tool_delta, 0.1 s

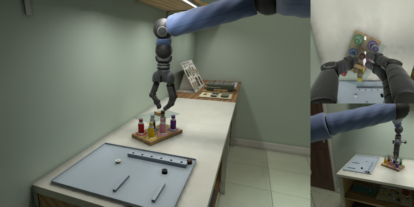R 35 300 1086, -1 100 1, 89 2 -45, 18, tips 0 -21 176, 15 20 178, -15 19 177. Base. Camera 450, 0 26 97, 100 1 0

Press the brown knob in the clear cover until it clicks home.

R500517499500500500501t500500500i500500500m500500500 B500500500
